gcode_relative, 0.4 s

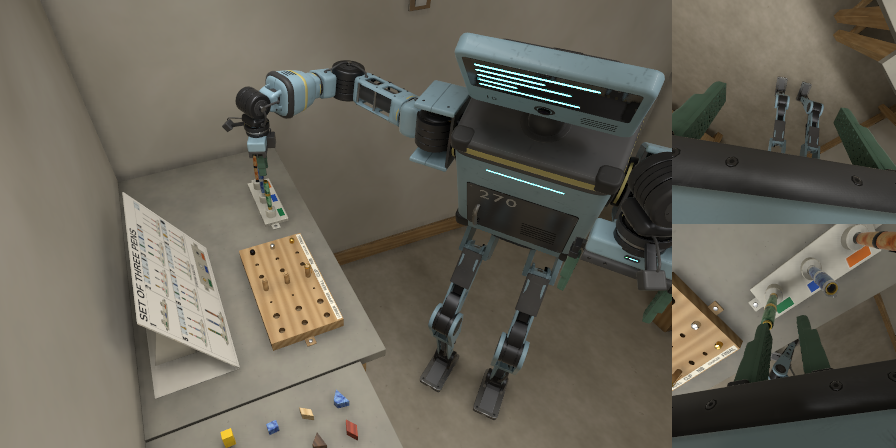R 247 -687 178, 0 0 -100, -85 -53 0, 27. L 483 193 413, 0 0 -100, 0 -100 0, 110. Base. Camera 1069 91 988, -61 -40 -68, -53 85 -2

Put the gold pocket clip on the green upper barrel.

T1 G91 G1 X51.6 Y78.9 Z-18.8
